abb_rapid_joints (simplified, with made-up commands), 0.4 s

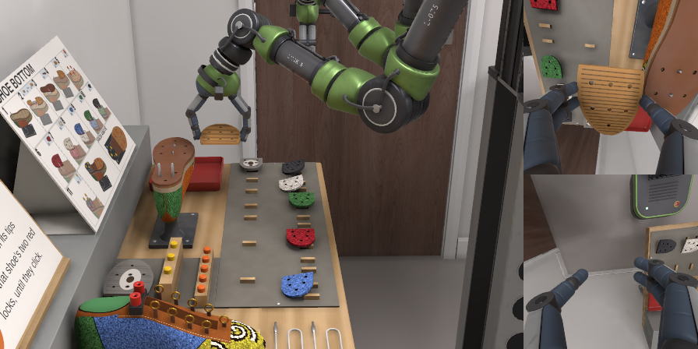R joints 41 -5 133 -30 -98 -142, 303 -490 244, 0 0 -100, 3 100 0, 65, tips 0 -41 146, 12 40 146, -12 40 146. L joints -40 16 94 -24 -78 -142, 516 -90 178, 0 -1 -100, 100 -1 0, 82, tips 0 49 145, 12 -51 147, -12 -50 146. Torso joints 780. Base. Camera 424 1307 710, 0 -91 -41, -100 0 -1
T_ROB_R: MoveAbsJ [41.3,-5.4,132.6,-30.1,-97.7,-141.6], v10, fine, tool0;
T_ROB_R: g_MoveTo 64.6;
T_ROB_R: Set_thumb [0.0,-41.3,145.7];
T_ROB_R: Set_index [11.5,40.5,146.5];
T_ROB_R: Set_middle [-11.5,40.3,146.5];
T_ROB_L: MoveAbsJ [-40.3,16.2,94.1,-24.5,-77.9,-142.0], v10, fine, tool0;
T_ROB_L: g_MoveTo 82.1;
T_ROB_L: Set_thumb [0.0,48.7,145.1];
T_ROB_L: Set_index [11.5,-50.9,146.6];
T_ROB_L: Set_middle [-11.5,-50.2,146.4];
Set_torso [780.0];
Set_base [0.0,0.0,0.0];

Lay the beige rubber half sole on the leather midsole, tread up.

T_ROB_R: MoveAbsJ [41.4,-5.5,132.8,-30.0,-97.7,-141.6], v10, fine, tool0;
T_ROB_R: g_MoveTo 64.1;
T_ROB_R: Set_thumb [0.0,-41.2,145.8];
T_ROB_R: Set_index [11.5,40.4,146.5];
T_ROB_R: Set_middle [-11.5,40.7,146.5];
T_ROB_L: MoveAbsJ [-32.3,26.0,79.0,-20.8,-70.1,-147.2], v300, fine, tool0;
T_ROB_L: g_MoveTo 67.2;
T_ROB_L: Set_thumb [0.0,22.5,142.3];
T_ROB_L: Set_index [11.5,-29.0,145.6];
T_ROB_L: Set_middle [-11.5,-27.2,145.3];
